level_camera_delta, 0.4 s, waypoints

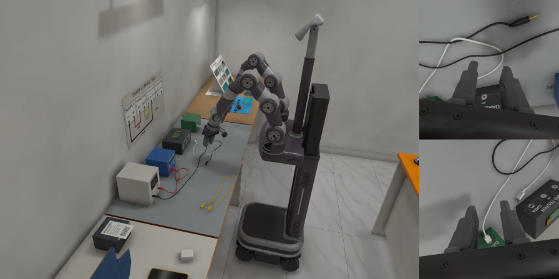R 90 958 1913, -40 82 -41, -31 -54 -79, 34. L 5 956 1609, -20 96 21, -72 0 -69, 34. Base. Camera 1869, 1 50 87, 100 -2 0

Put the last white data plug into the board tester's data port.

R540488487477506511500 L454520614495530497492 B500500500
